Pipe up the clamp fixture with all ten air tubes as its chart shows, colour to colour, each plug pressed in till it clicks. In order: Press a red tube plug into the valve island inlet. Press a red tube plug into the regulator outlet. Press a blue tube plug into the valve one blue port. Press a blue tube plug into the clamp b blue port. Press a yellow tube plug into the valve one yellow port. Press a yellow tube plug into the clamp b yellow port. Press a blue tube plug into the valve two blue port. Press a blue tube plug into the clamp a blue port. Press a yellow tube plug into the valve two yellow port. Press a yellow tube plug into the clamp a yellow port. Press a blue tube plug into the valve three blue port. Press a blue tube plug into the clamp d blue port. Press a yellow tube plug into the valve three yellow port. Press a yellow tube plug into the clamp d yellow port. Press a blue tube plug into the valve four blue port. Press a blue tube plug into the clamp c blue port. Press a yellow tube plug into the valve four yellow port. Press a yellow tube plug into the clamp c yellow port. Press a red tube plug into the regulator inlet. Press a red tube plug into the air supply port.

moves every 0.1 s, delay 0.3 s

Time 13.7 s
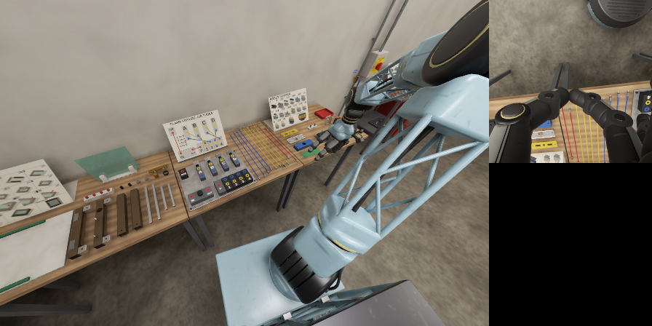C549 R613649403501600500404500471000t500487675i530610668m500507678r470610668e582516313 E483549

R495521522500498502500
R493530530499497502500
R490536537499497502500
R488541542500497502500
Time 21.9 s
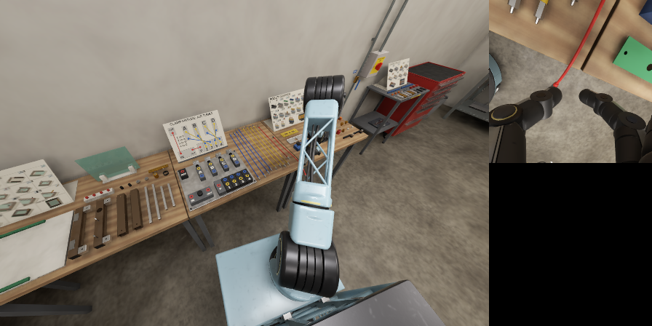C549 R612723450512598513568482572023t500476676i530623659m500522678r470623659e560566382 E483549

R497525489501522490500
R498523491500517492500
R499518495499509495500
R499512499
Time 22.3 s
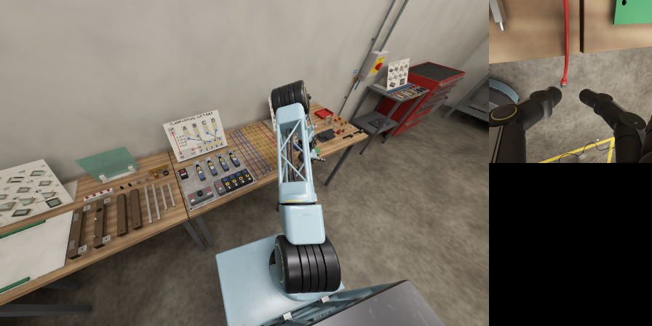C549 R612729445527596508589472536024t500476676i530623659m500523678r470623659e536576389 E483549

R500506500500500499500
hold
hold
hold
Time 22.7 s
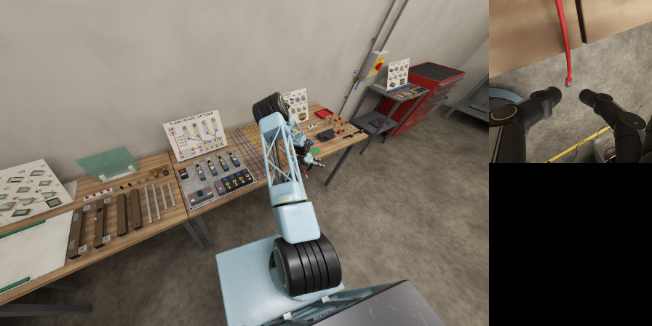C549 R612738442536593502592464516024t500476676i530623659m500523678r470623659e524588393 E483549

R502503499500500501500
R504507499500499502500
R507512499500498503500
R508516499500498504500
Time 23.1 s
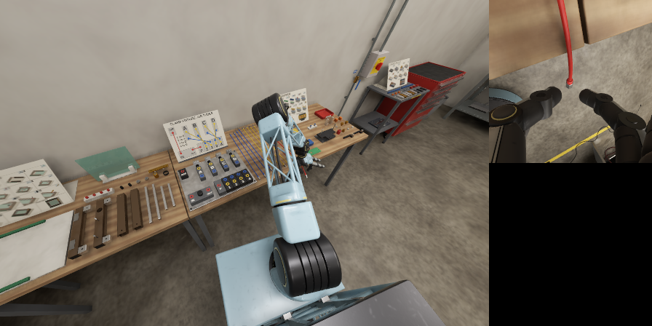C549 R611738442537593502592463516024t500476676i530623659m500523678r470623659e524589393 E483549

R507516499
R505515500
R504513500
R504512500
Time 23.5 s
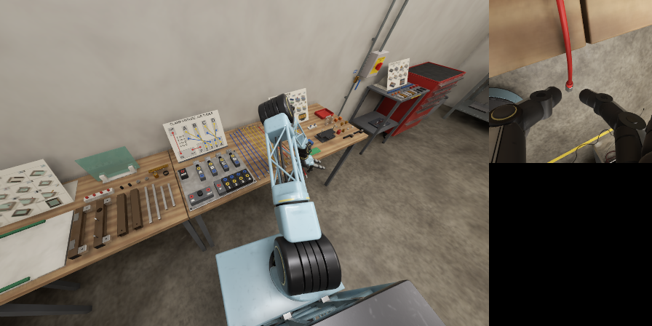C549 R613742442534594503592466518024t500476676i530623659m500523678r470623659e531590394 E483549

R503509500
R501505501
R500502500
hold
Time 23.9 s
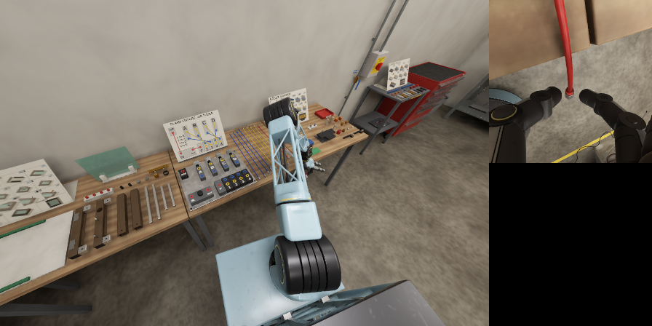C549 R616749442532595503593468518024t500476676i530623659m500523678r470623659e535594396 E483549

hold
R500500500
Rt500502500i500502498m500498500r500502498
Rt500506500m500494500
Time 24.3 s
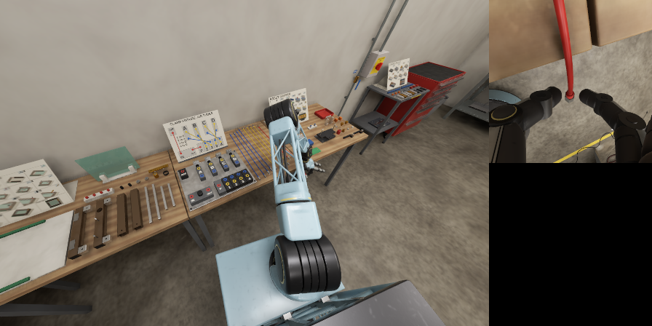C549 R616750442532595503593468518024t500476676i530623659m500523678r470623659e535595396 E483549

hold
Rt500505500m500494500
Rt500506500m500494500
Rt500505500m500494500
Rt500504498m500493497
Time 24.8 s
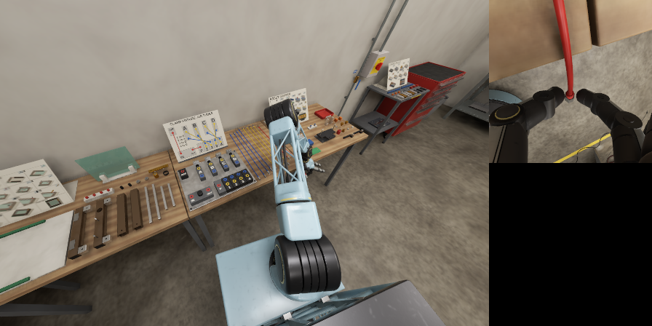C549 R616750442532595503593468518016t500479676i530622660m500518678r470622660e536595396 E483549

Rt500512494i500499500m500479490r500499500
Rt500520489i500496503m500467481r500496503
Rt500523488i500493506m500464479r500493506
Rt500523489i500494504r500494505
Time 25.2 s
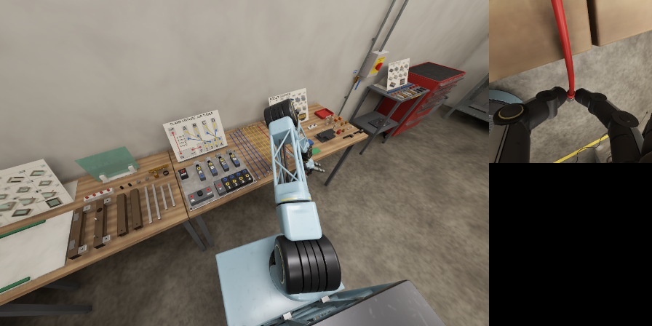C549 R616750442532595503593468518009t500483676i530622660m500515679r470622660e536595396 E483549

Ri500495503r500495503
Rt500522490i500496503r500496503
Ri500492505r500498501
hold
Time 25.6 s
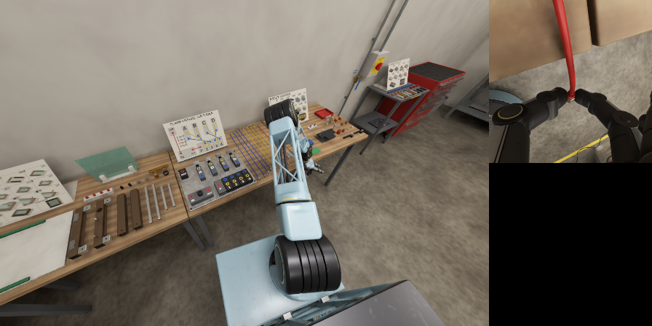C549 R616750442532595503593468518006t500485675i530612667m500514678r470612667e536595396 E483549

R500499500500500501500i500497502
R501493500499498502500i500497501r500497502
R502484499498497503500r500494503
R503471498497494505500e512474492
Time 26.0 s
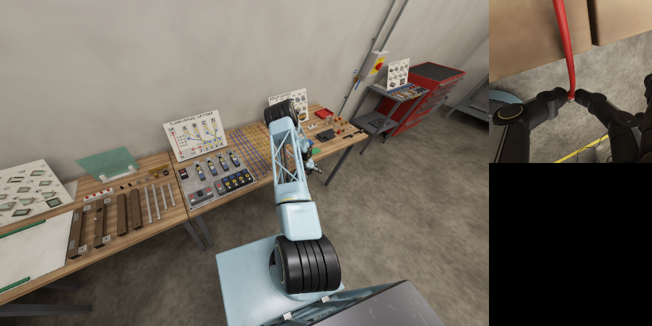C549 R616750442532595503593468518006t500485675i530604672m500514678r470608670e536595396 E483549

R503458497496491507500i500496502e518462487
R504444496494488510500i500494503r500495502
R505433495491486511500r500495503
R505425495492485511500r500494503
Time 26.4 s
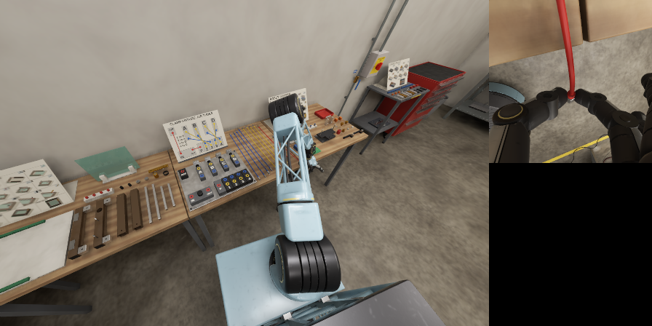C549 R617742441527596502593474526006t500485675i530602673m500514678r470602673e539589394 E483549

R505421495494484511500
R506419494497485510500
R505420494500486510500
R504422494503488509500
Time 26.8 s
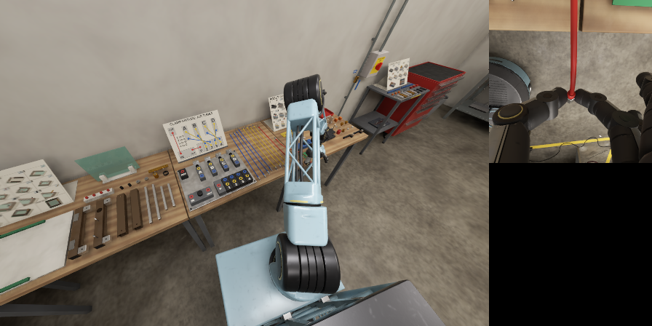C549 R618714439513599497588490546006t500485675i530596676m500514678r470597676e549568385 E483549

R503424493506489509500
R501429492508488509500e515458455
R496435490509486510500e514463456
R487449486509482511500
